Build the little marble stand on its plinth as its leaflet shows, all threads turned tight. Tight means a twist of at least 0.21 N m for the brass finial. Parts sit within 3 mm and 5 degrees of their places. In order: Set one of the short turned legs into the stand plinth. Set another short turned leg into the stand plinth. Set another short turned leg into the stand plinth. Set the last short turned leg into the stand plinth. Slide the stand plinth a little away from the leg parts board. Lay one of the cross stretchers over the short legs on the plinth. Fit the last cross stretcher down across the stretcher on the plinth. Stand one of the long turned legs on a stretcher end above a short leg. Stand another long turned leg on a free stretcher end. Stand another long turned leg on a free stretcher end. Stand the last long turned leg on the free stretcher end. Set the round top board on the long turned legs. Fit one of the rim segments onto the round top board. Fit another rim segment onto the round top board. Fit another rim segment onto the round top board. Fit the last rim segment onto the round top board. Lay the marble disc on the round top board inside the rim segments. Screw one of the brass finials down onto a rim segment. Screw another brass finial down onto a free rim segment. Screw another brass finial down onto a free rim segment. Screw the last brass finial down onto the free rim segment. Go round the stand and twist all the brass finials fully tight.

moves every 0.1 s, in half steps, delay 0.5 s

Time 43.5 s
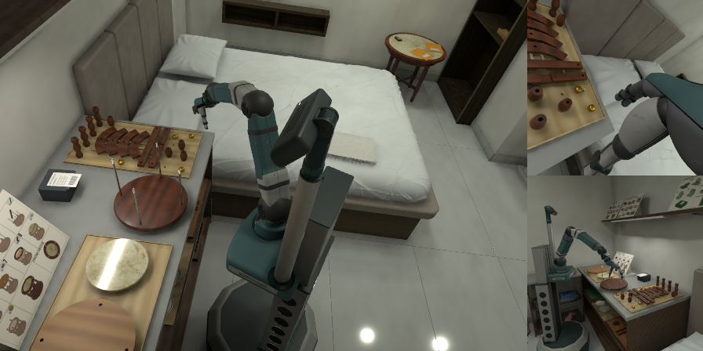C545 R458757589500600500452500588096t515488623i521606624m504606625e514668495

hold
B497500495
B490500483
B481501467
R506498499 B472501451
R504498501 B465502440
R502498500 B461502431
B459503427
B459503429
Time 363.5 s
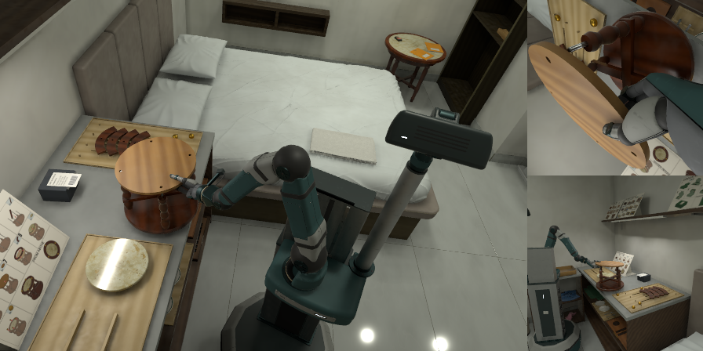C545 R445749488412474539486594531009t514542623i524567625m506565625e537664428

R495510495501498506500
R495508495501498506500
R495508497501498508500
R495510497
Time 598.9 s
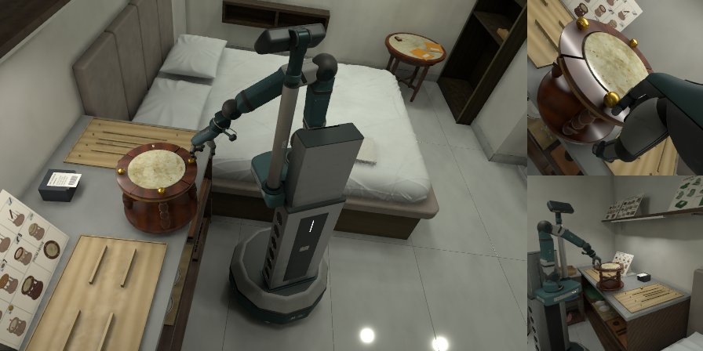C545 R467752522502600500402502479030t515514624i515575625m506544574e571659548

R508500483i501505500
R507500475500494500500
R502502473500492500500i501507500
R493502475i501508500
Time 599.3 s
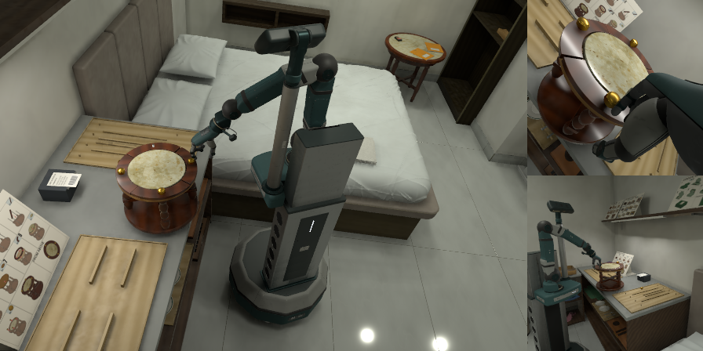C545 R467752522501600500402501479030t515514624i515576626m506544574e571659548

R487502478500496498500i501509501
R481502480i500512501
R478502487500498500500i499513501
R475502497500500500500i499515500
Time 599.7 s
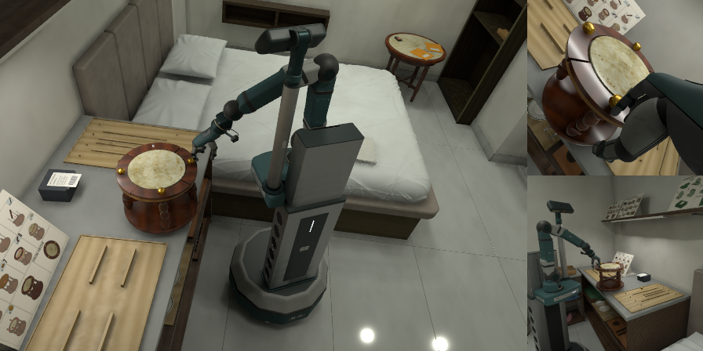C545 R469752519501600500403501475030t515514624i516574625m506544574e571659549

R477500507500502500500i499513500
R480500515500504500500i498509500
R484498518500506500500i498503500
R491500519500506500500i498498500
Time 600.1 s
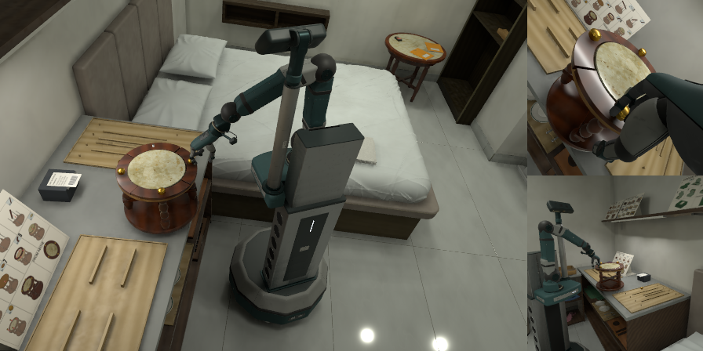C545 R466752515502600501404502473030t515514624i518575626m506544574e568659548

R497500521500506500500i498493500
R505500522i499492500
R511500521500504500500i500491500
R516500516i500490499
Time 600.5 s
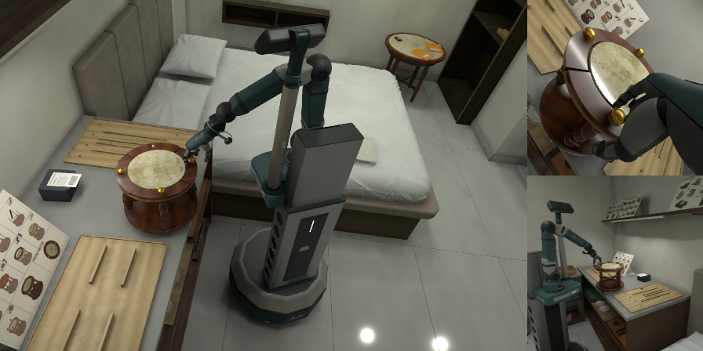C545 R462752517502600501403502476037t515514624i516589626m506544574e565659547

R519500509i501490499
R520500501i501490499
R522498495500498500500i502491500
R518498487500496500500
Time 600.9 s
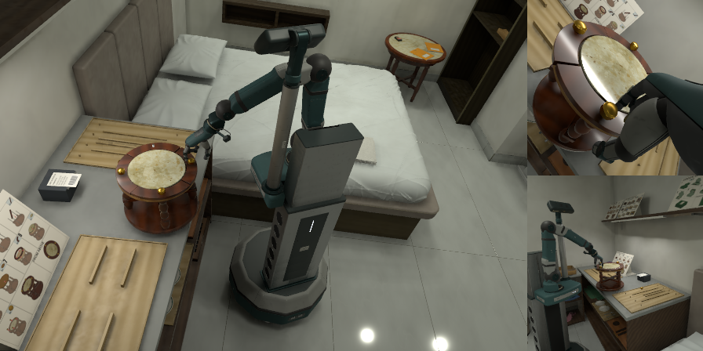C545 R462752521502600500402502479036t515514624i514586625m506544574e566659547

R515500480500494500500
R509500477500494500500i501500500
R503500477500494500500i501503501
R495500478500494500500i500504501
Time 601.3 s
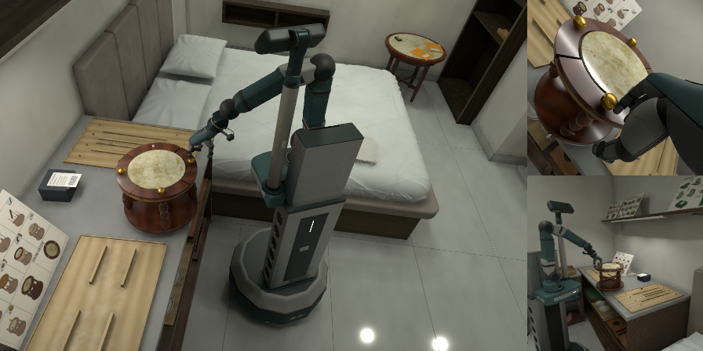C545 R466752522502600500402502479031t515514624i514577625m506544574e570659548

R489502479i500506501
R484502484500498500500i499507501
R481502491i499510501
R477500497i499513501
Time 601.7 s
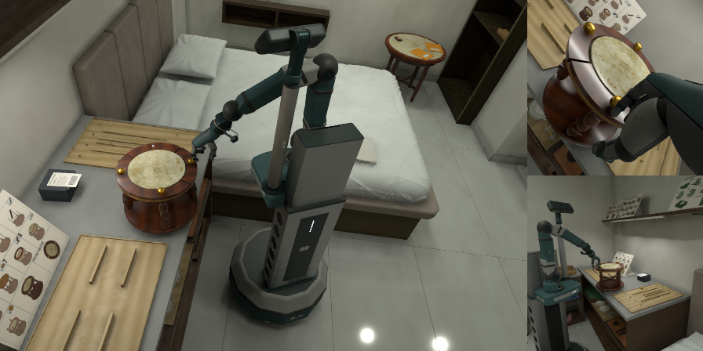C545 R468752518502600500403502475029t515514624i516572625m506544574e571659548

R476500505500502500500i498515500
R478502515500504500500i497517500
R481502523500506500500i496514499
R490500528500508500500
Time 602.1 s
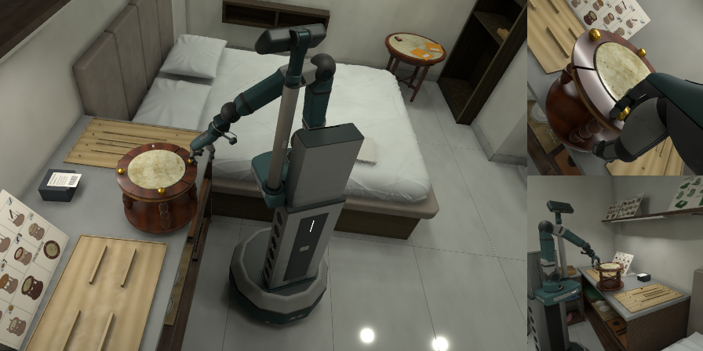C545 R466752515502600501404502473027t515514624i517569625m506544574e568659548

R498500527i497500500
R505500522500506500500i499495500
R509500521i501492501
R514498516i502491500
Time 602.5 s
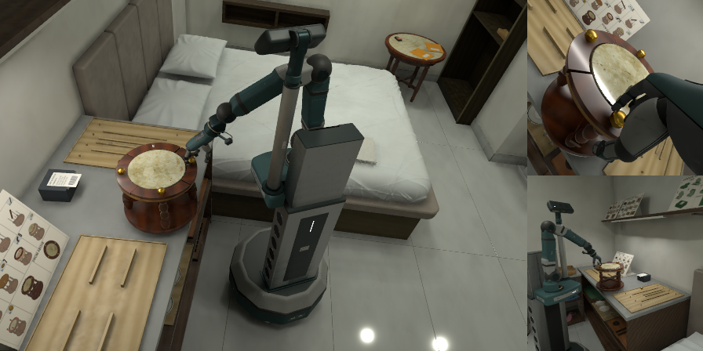C545 R462752516502600501403502475036t515514624i516587625m506544574e565659547

R517498510i502491500
R520500501500500500500i502491500
R522500495500498500500i502491500
R520500487500496500500i502492500
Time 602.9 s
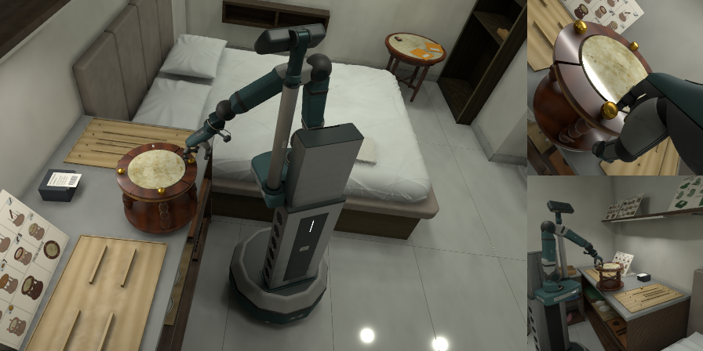C545 R463752521502600501402502479036t515514624i514586625m506544574e566659547

R515500480500494500500
R509500475500494500500i502498500
R503502475500494500500i501501501
R495502478500494500500i501504501
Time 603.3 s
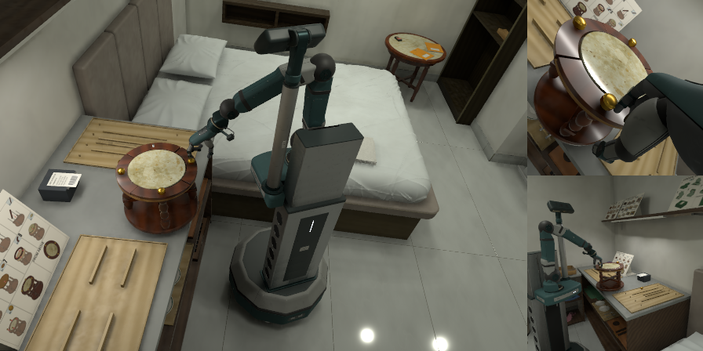C545 R466752522502600500402502479033t515514624i514580625m506544574e570659548

R489500479i500505501
R484500484i500508500
R481500491500498500500i499509500
R477500497500500500500i498512501
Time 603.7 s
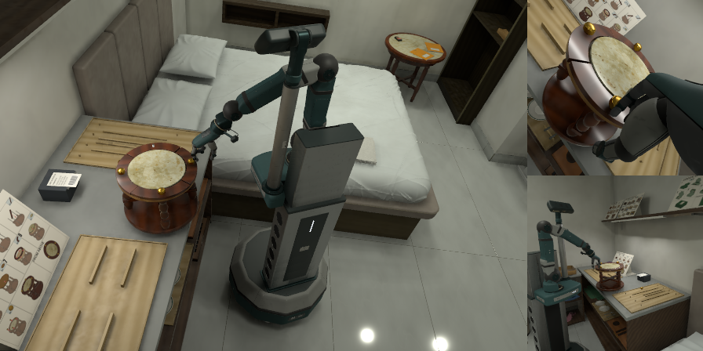C545 R468752518501600500403501475029t515514624i516572625m506544574e571659548

R476500505500502500500i498514501
R478500515500506500500i497515501
R483500523500506500500i497513500
R490500528500506500500i497505499
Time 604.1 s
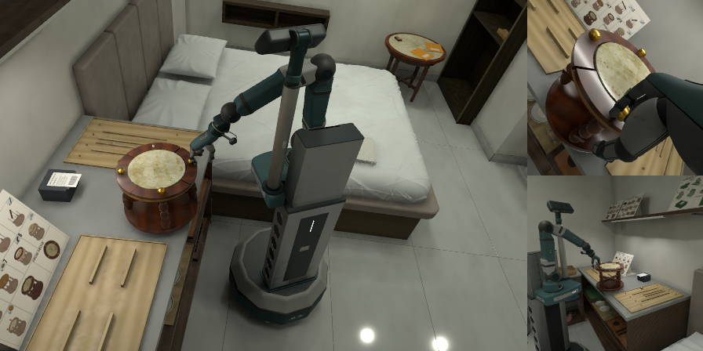C545 R466752515502600501404502473028t515514624i518570625m506544574e568659548

R498500527500506500500i497500499
R503500522500506500500i498496499
R509500521i499495500
R514500516500504500500i500494500
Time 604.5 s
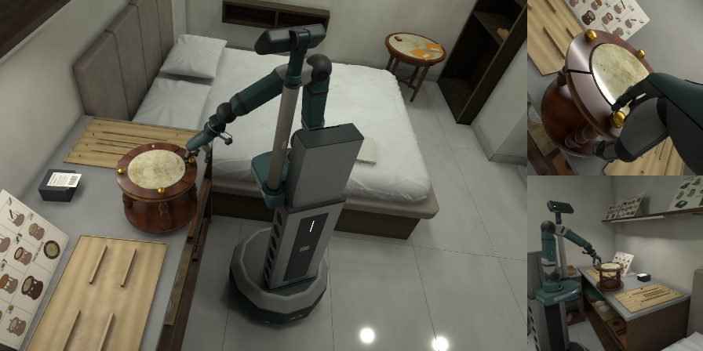C545 R462752516502600501403502475036t515514624i516587626m506544574e565659547

R519500509i501493500
R525500507500500500500i501493500
R529498504i502492501
R524500501i502493501
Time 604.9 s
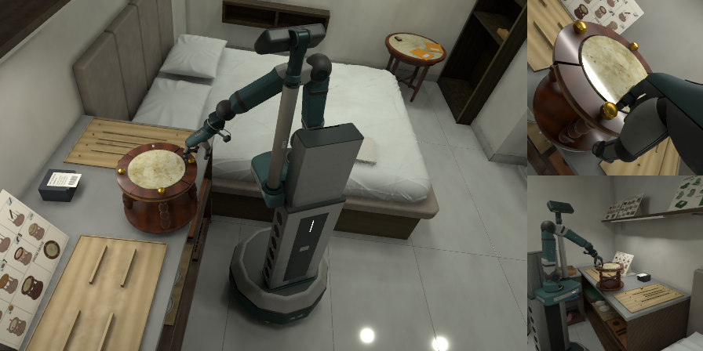C545 R463752521502600501402502478036t515514624i513586625m506544574e566659547

R510500501i501498500
Ri501501500
hold
hold
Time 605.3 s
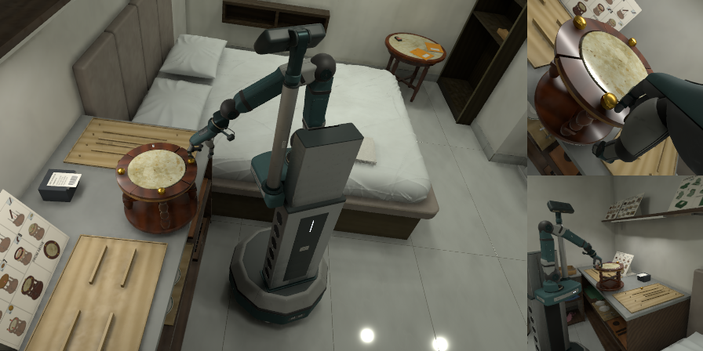C545 R467752523502600500402502479033t515514624i514580625m506544574e571659548

R501500496500498500500
R501500490
R500500488500496500500
R500500488
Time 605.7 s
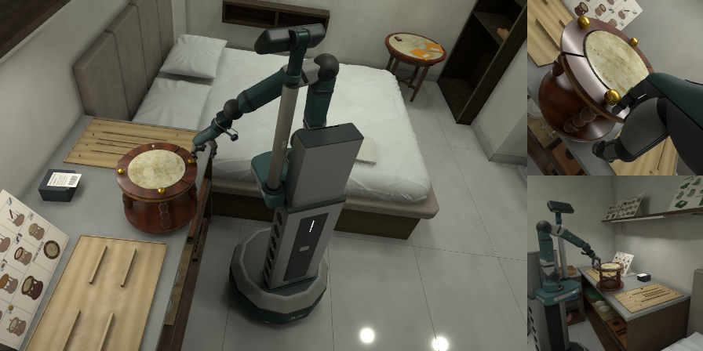C545 R469752523502600500402502479032t515514624i515579625m506544574e572659549

R500500486500496500500i500502500
R500500486
R500500486500496500500i500504500
R498500486i500505500
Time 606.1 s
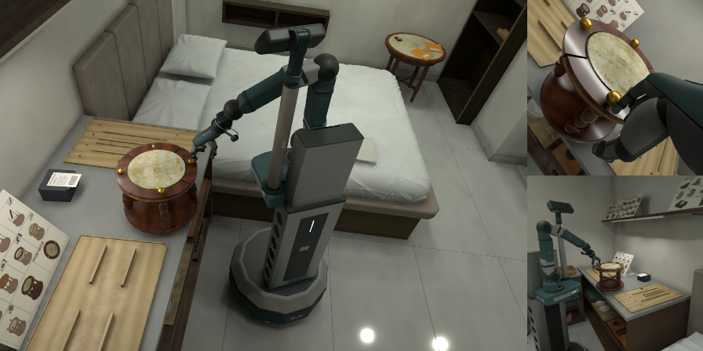C545 R469752521502600501403502478032t515514624i515578625m506544574e572659549

R496500484i500506500
R494502485500498500500i500507500
R492502487500496500500i500508500
R488500489i499509501
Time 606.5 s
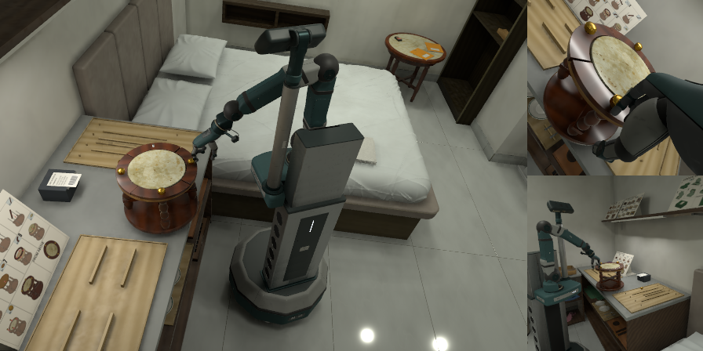C545 R469752519502600501403502475030t515514624i515576625m506544574e572659549

R487500492i499510501
R485500492i499512501
R485500496i498513500
R484500500i498512500
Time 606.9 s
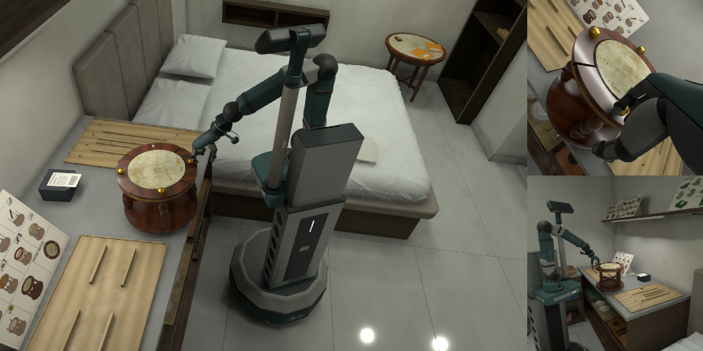C545 R469752517502600501404502473030t515514624i516575625m506544574e570659548

R484498502i497508499
R485498506500502500500
R487500508i498501499
R489500508500502500500i499497500
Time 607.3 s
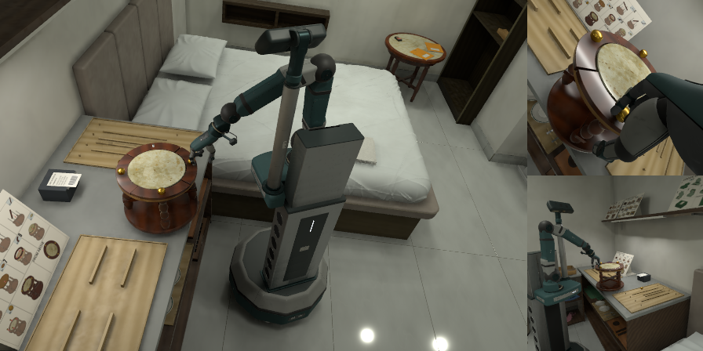C545 R467752515502600501404502473033t515514624i516580626m506544574e568659548

R491500509500504500500i499495500
R491500511i500494500
R494500513500504500500i500493500
R496500515i501493500
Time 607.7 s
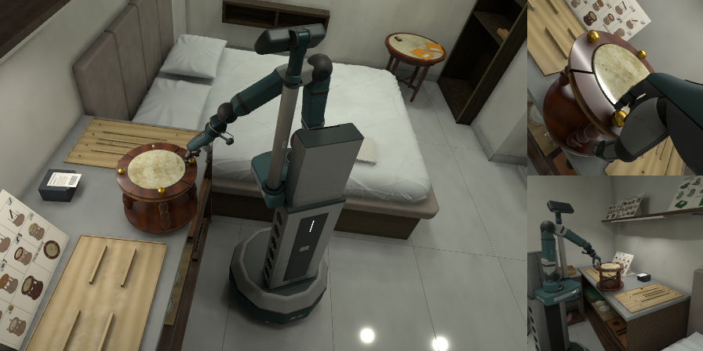C545 R464752515502600501404502473037t515514624i514588625m506544574e565659547

R498500514500504500500i501492501
R500500514i501492501
R504500516500504500500i500491500
R506500515i500491500
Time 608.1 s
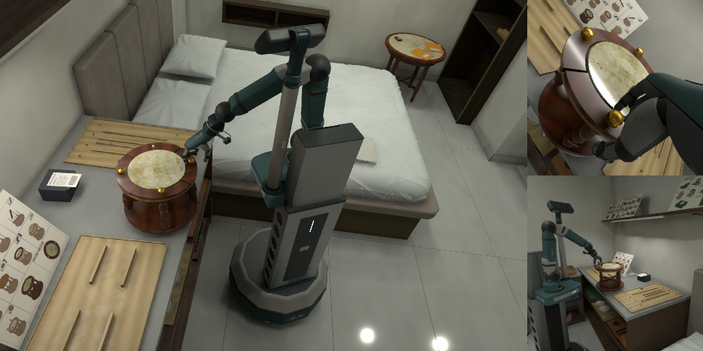C545 R462752517502600501403502475035t515514624i514585625m506544574e564659547

R508500515500502500500i500490499
R510500513500502500500
R513500508i501490499
R513500506
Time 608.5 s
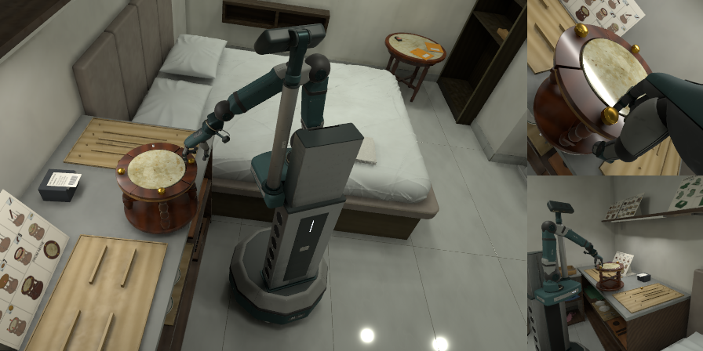C545 R461752519502600500403502477035t515514624i515583626m506544574e564659547

R513500504500500500500i502491500
R514500502
R514500500
R514498498i502497500
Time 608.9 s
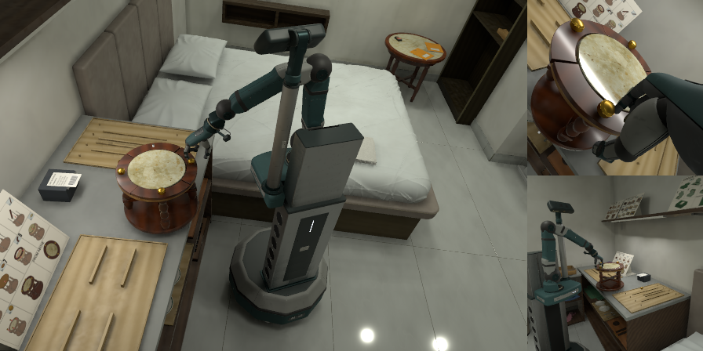C545 R462752521502600500402502479033t515514624i514580625m506544574e566659547

R512500496i501500500
R512500496500498500500i501503500
R511500494i500504500
R511500490500496500500i500505500
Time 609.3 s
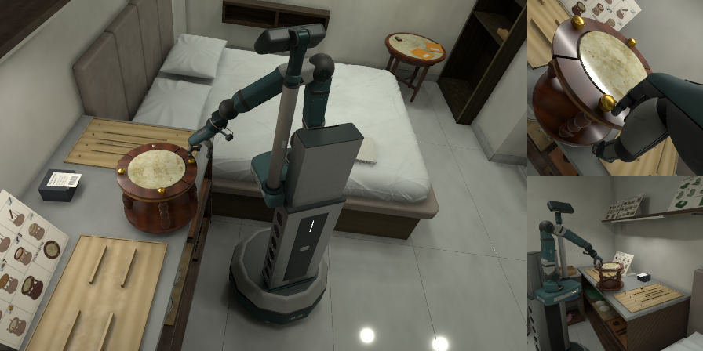C545 R465752522502600500402502480029t515514624i515572625m506544574e568659548

R509500491i499504500
R507500489500496500500i499505500
R504500487
R502500486500496500500i500505500
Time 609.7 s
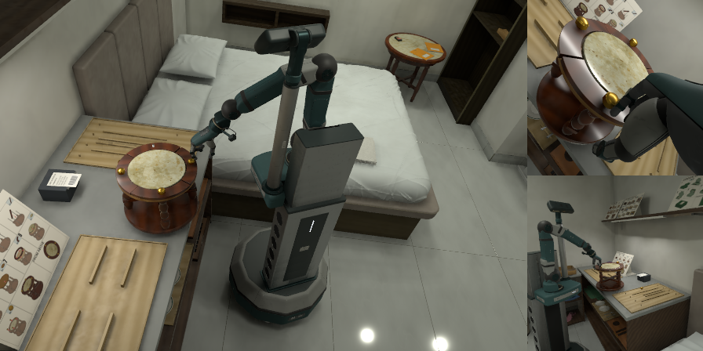C545 R467752522502600500402502479030t515514624i516574625m506544574e571659548

R500500486i500506500
R498500486500496498500
R496502486i500507500
R492502487500498500500
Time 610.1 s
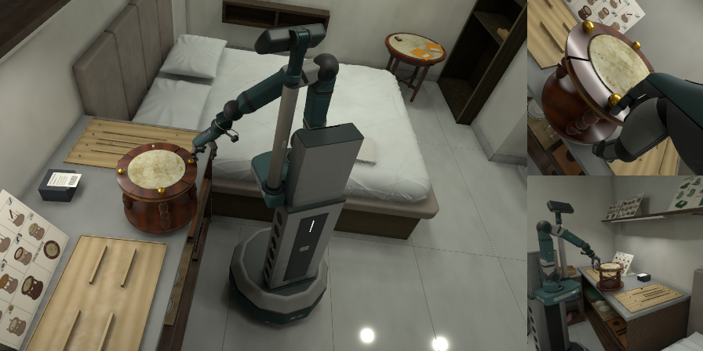C545 R469752520501600500403501476031t515514624i515576625m506544574e572659549

R490500489500498500500i500508500
R488500489i499510501
R486500490i499511501
R485500494i498512501
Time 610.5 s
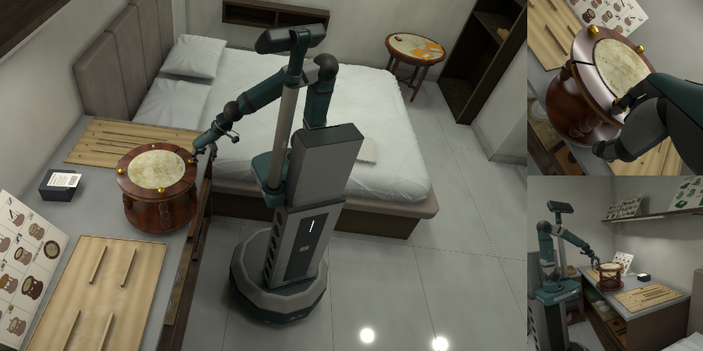C545 R469752518502600501403502474031t515514624i516576625m506544574e571659548

R484500498i498511500
R484500502i497509500
R484500504
R487500506i497504499
